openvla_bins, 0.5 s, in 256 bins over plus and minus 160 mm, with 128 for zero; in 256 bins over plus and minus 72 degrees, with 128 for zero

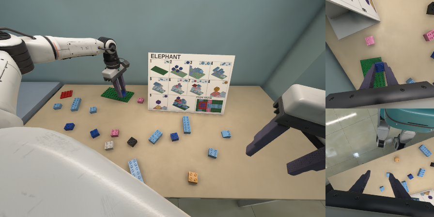R 244 111 266, 0 69 73, -87 -37 34, 70. L -237 -89 695, 0 70 72, -32 68 -66, 30. Base. Head 30 47. Camera 503, 0 -69 -73

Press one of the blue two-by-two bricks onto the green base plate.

128 128 128 128 128 128 140 124 133 138 128 127 127 0 128 128 128 128 128
